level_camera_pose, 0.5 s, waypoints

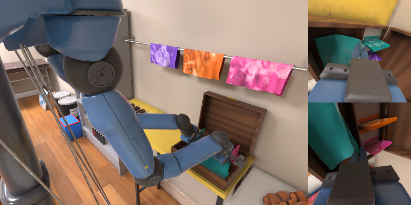R 354 626 652, 42 82 39, 60 -57 56, 6. L 227 627 788, 42 82 39, 60 -57 56, 6. Base. Camera 693, 0 44 90, 100 -1 0
R588657413542582539560443556006 L557657447542582539560443556006 B500500500

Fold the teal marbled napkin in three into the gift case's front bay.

R589657413543581540559442555001 L557657447542582539560442556000 B500501500
